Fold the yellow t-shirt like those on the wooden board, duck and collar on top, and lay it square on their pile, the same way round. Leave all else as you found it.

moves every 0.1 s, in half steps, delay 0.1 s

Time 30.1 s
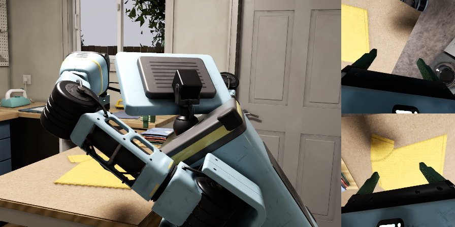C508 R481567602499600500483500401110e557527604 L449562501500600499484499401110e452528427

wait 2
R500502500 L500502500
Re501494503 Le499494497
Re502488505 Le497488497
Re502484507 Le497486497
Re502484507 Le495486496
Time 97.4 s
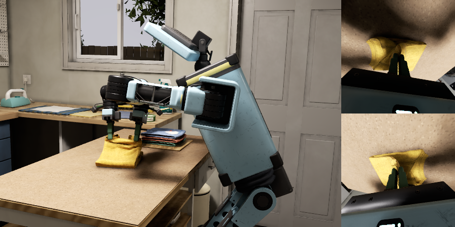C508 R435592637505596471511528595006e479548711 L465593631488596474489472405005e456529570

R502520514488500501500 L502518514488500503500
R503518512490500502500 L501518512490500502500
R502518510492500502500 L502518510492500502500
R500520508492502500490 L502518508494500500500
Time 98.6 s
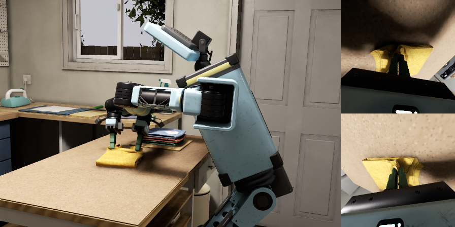C508 R436606643503589454511545588005e488561723 L466606638486589456489454412005e460537588

R500510502 L499510502498500500500
R499506502498500500500 L500506502498500500500
hold
R500502500
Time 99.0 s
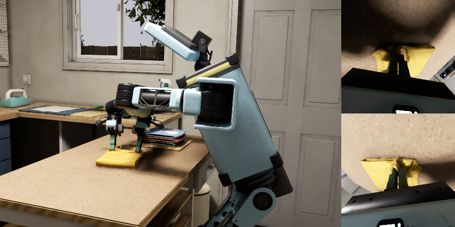C508 R436607644503588453510547588005e489562724 L466608638485588455489453412005e461538590

hold
hold
hold
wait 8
R500500500500500500510 L500500500500500500509
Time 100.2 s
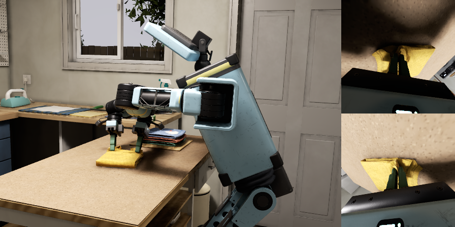C508 R436608644503588453510547588005e489562724 L466608638485588455489453412005e461538590

R500500502500500500509
R501498504502500500510 L500500502500500500504
R501498506 L501500506502500500500
R500500506502500500500e499490504 L500500508504500499500
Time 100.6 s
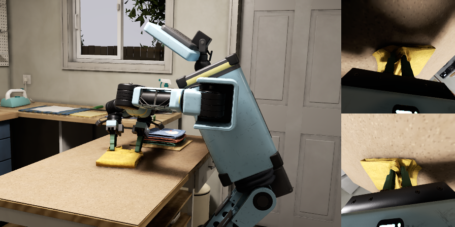C508 R436607644503588453510546588018e489562724 L466608638485588455489453412017e461538590

R500502508504500499500 L501500510504500499500
R501500510508500500500 L501500512506500499500
R503502514510500499500 L502502514510500499500e500494498
R502500516512500499500 L502502516512500499500
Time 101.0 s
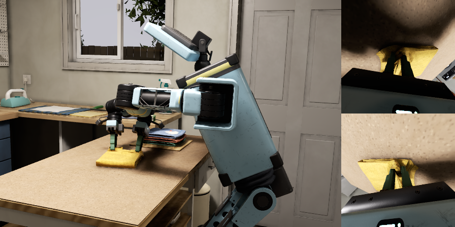C508 R436608646503590457511542590018e488560724 L466608641486590459489457410017e461538590

R501500520514500498500 L502500518514500498500
R503502520514500498500 L503502520514500498500
R503502520514500497500 L503502520514500498500
R501502520514500498500 L503500520514500498500
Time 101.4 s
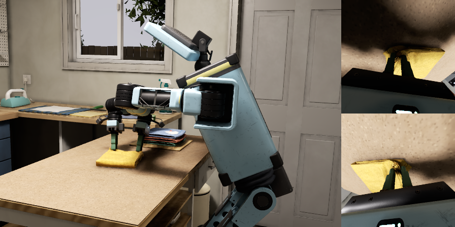C508 R437608651504594466511533594017e488558724 L467608645487594468488467406018e461538589

R503502520512500499500 L501500518514500498500
R502500518512500499503 L502500518512500499503
R502498518510500498500 L502498518510500498500
R502494518508500498503 L502494518508500498504
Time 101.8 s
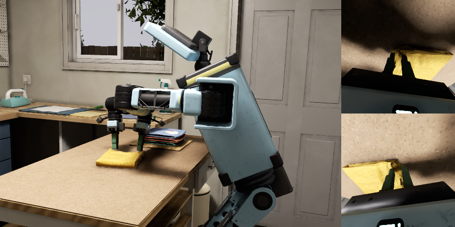C508 R437608655505597475512524596020e487555724 L468608649488597478488476404021e460539587

R502490518508500500500 L501490518506500500500
R502486516508500500504 L502486516506500500504
R501484512 L503484512506500499500
R500482508502500500508 L502482508504500499508
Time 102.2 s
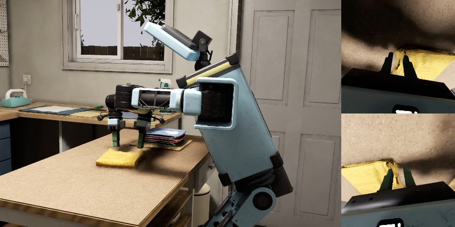C508 R437605659506598481512518598028e487553725 L468606653489598483488481403028e460538588

R501478504502500500500 L501480504
R500476500502500500511 L500478500500500500510
R499474494 L499474496
R498474492500500500509 L499472494500500500510
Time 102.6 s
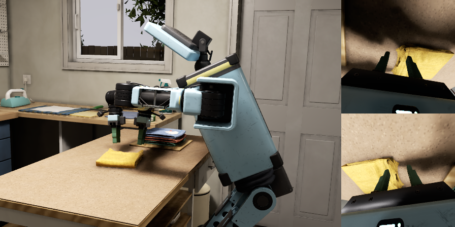C508 R437600659506598482512517598047e487551725 L468601653489598484488482402046e460537587

R500474494 L498472492e498476492
R501476496500500500504 L500474494500500500504
R499480496 L501482496
R499486496 L499488496
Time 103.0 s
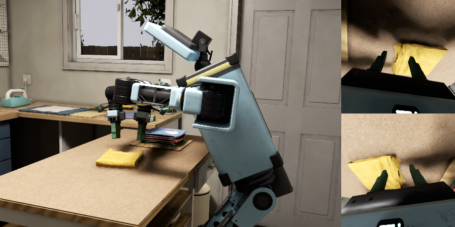C508 R437595658506598482512517598060e486548724 L468595652489598484488483402060e460532586

hold
L500498500
hold
hold
R498504499 L500504498
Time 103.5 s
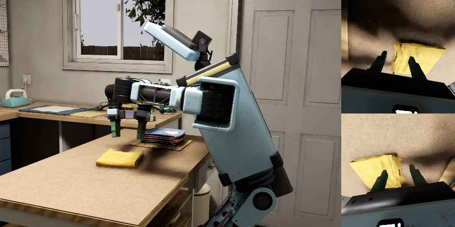C508 R437594657506598482512517598060e485548724 L468594652489598484488482402060e459531585

R497508497500500500503 L501508496501500498503
R496514493502500501500 L502516491
R493520489503500503505 L503520489501500498506
R493524487503500503500e493502489 L505524486503500495500
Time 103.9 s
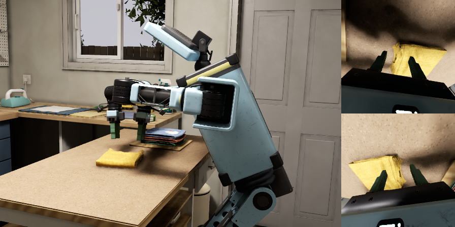C508 R437596656506598483512516598065e485548723 L468597650490598484488483402060e459533584

R493526487503502503500 L505526486503498495508
R493526487503502503500 L503526487501498496500
R493528489503500503500 L503526487501500498500
R494526491 L501526489501500498500
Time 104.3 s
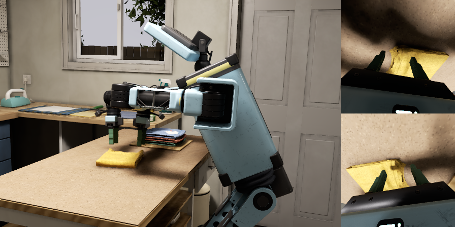C508 R435602654503599485512514598065e484550720 L469602647494599486488485402068e458537580

R496522493500500502503 L500522494
R499520496 L501520496
R500518498 L501518498
R500516498 L500518500
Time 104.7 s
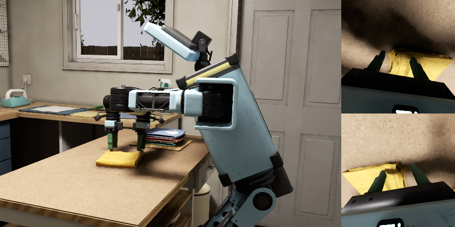C508 R434607652502599486512514598068e483552719 L470607646495599487488486402068e457540579

R500516498 L500518500
R500518498 L500518498
R500518500 L500516498
R500514500 L500514500
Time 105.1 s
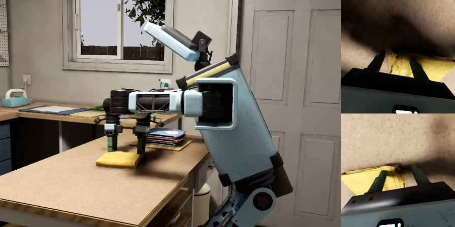C508 R434611652502599486512514598068e483554718 L469611646494599486488486402068e457542579

R500512500 L500512500
R500508500 L500508500
R500506500 L500506500
Le500494500
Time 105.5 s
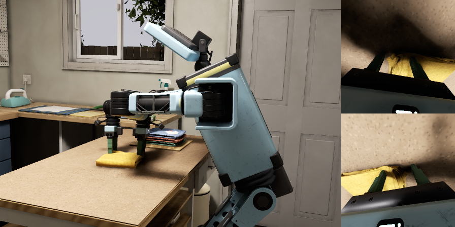C508 R434612652502599486512514598068e483555718 L470613646494599486488486402068e457544579

hold
hold
hold
R500504498498500500496 L500502498500500500496
R501504496498500500491 L499502496498500500492
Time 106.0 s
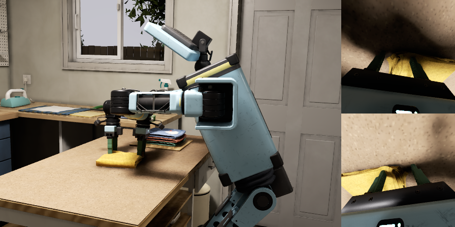C508 R434612652502599486512513598068e483555718 L470613646494599487488486402068e457543579

R500504494496500499500 L499502494
R500504492496500499496 L499502496498500499495
R500504492 L499502494
R500504492496500501496 L499502494498500500496
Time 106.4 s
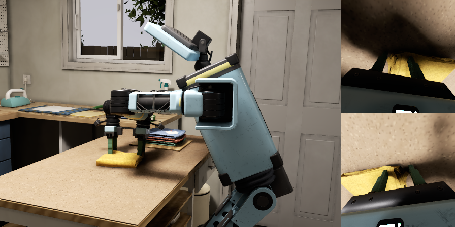C508 R434613652502599485512515598056e483556718 L469613645495599485488485402055e457543579

R500504492 L499502494496500501500
R500504494496500499494 L499502496496500501496
R500504492 L499504494
R498504492496500501496 L499504494498500500496
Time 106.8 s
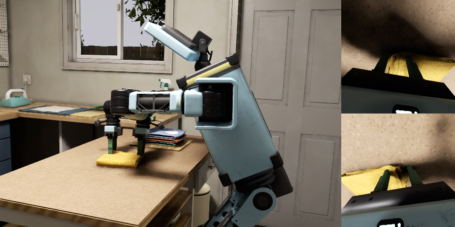C508 R434613650501599483512517598047e484556718 L469613644494598483488482402048e457543579

R499504490496498501500 L498504492
R498504492496498499495 L499504494498500500495
R498504492496500499500 L498504492496500499500
R498504492496500501496 L499504494496500499496
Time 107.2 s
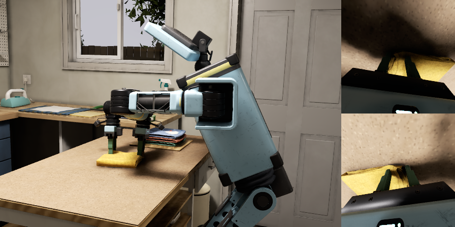C508 R434613649501598481512518598039e483557717 L469613643494598482488481402039e457542579

R498504492494500501500 L499504494
R498504492496500501496 L499504494498500500496
R498506492496500501500 L498504492496500501500
R500506492496500499495 L499504494498500500495
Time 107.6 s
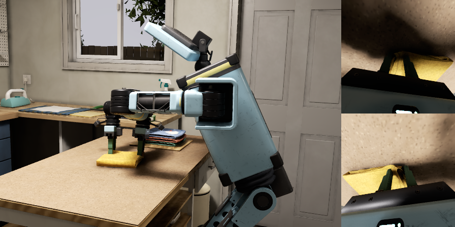C508 R434613648501598479512521597032e484557718 L469613642494598480488479403032e457542579

L499504494498500500500
R499506494498500500496 L499504494498500499496
R498506492 L499506494
R499506494498500500496 L497506495500500500495
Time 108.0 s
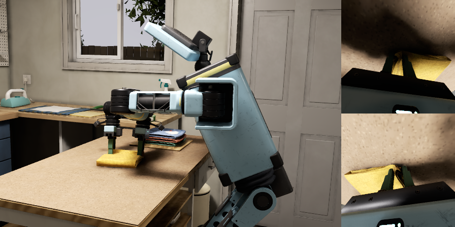C508 R434613647500597477512522597024e484558717 L469613641494597478488477403024e457542579

R499506494 L496506493
R499506496500500498495 L498508492498500500495
R500506494 L498508492
R500508494500500500492 L498508492498500500492
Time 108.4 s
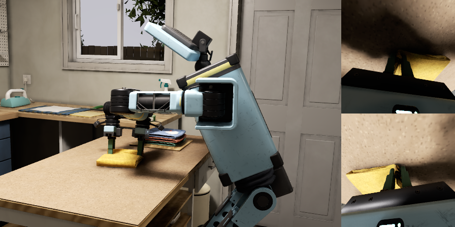C508 R433613646500597476512523596016e484558717 L469613640493597478488477403017e457542579

R499508494498500500492 L498510490498500500492
R499510494498500500495 L498512490498500499495
R499510496500500500495 L498510490500500498495
hold
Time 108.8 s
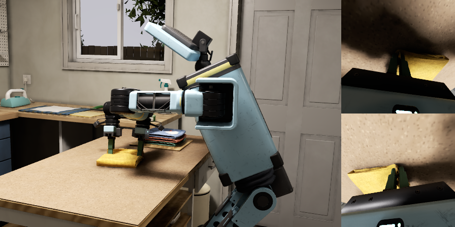C508 R433613645500597475512525596008e484558717 L469613639493597477488476404007e457542578

hold
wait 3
R500506498 L499508494
R500502498 L499504494
R499496496502500500500 L500496492
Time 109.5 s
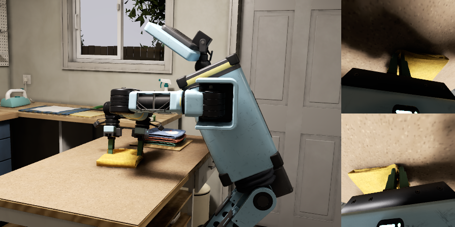C508 R433612645500597475512525596008e483558716 L468613639493597477488476404007e457542578

R501488496504500499500 L500488492502500500500
R501482496e492480494 L500482494
R499476496504500499500 L501476496502500500490
R497474497 L499474496504500499500
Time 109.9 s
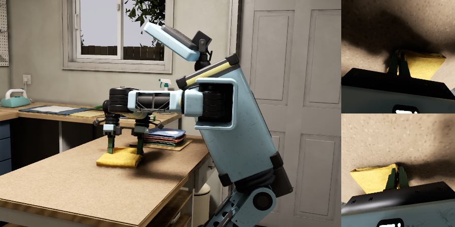C508 R433610644501597477512523597007e482556716 L468610638493597478488477403006e456540576

R499474494502500500500 L499476494
R498472492504500499500 L500474492502500500500
R500472492504500501500 L500470492504500499500
R499470488504500501500 L499468488504500499500
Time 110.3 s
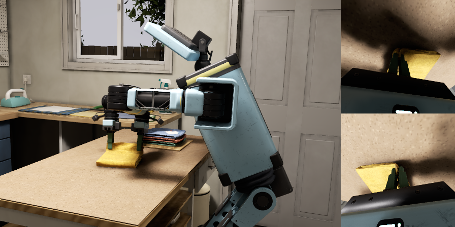C508 R433604643501598479512520597007e481552714 L468605637494598480488480403005e456537573

R498466484506500499500 L498468484504500499500e496478474
R497464480506500499500 L497464480506500499500e496474468
R497464480506500499500 L499464480506500499500
R497464480506500500500 L499464480506500499500
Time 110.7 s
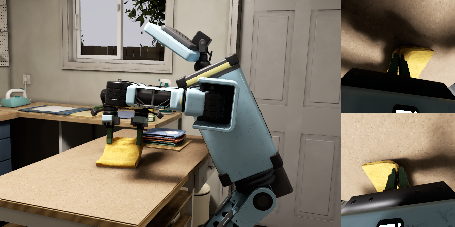C508 R433597640502599483512516598007e478548710 L468597633494599484488483402005e455533567

R498468482506500500500 L497468480506500499500
R498470484506500499500 L496470483
R498474484 L498474486504500499500
R498484490502500500500 L499484490
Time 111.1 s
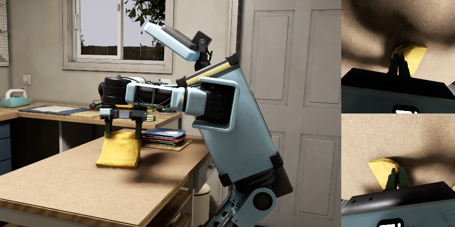C508 R432589635502599488512512599007e476543704 L467590629495599488488488402005e454529560

R499490494502500500500 L500490494502500500500
hold
L500498500
L500500500
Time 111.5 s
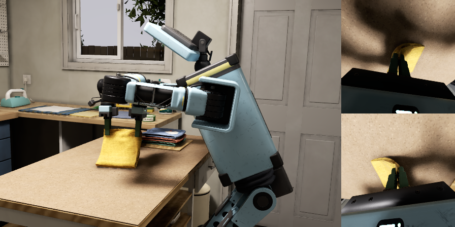C508 R432586634502599489512511599007e475542702 L467587627495599490488489401005e454528557

R500500500
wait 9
R501498496 L499498496
R500496492 L498496492
R498492486502500501500 L497492486502500500500
R498488482 L498488482
